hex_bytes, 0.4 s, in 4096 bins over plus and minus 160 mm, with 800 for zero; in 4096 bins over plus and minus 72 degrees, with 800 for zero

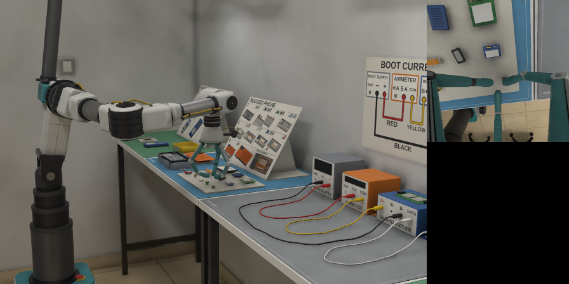R -4 496 1812, 0 100 1, -27 1 -96, 20, tips 0 -16 167, 14 8 168, -14 8 167. Base. Camera 518, 0 19 98, 100 0 0

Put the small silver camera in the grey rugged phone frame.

83E85D8AA7F87F9809E37800800800800800800800800800800800800
